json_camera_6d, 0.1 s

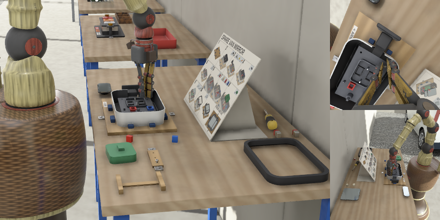R -75 -66 1983, 0 94 33, 72 -23 66, 13. Base. Camera 658, 1 -94 -33
{"arm": {"position": [-0.075, -0.066, 1.983], "rotation": [-0.696, -0.237, 0.678, 0.718, -0.229, 0.658], "gripper": 0.013}, "base": [0.000, 0.000, 0.000]}

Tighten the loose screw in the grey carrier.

{"arm": {"position": [-0.076, -0.064, 1.981], "rotation": [-0.962, -0.092, 0.258, 0.274, -0.315, 0.909], "gripper": 0.013}, "base": [0.000, 0.000, 0.000]}
